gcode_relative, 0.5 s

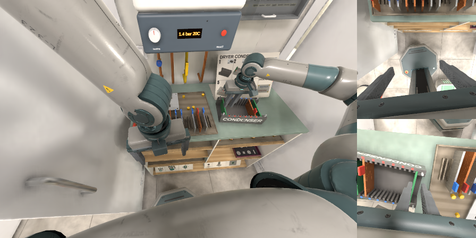R 533 -407 132, 14 -3 -99, 21 98 0, 24. L 280 -2 232, 0 0 -100, 0 -100 0, 128. Camera 127 -20 633, 59 -13 -80, -22 -97 0

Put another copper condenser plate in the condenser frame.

T1 G91 G1 X27.5 Y121.0 Z-8.3 A-1.1 B-5.4 C3.1 S24.0
T2 G91 G1 X-0.1 Y0.1 Z0.0
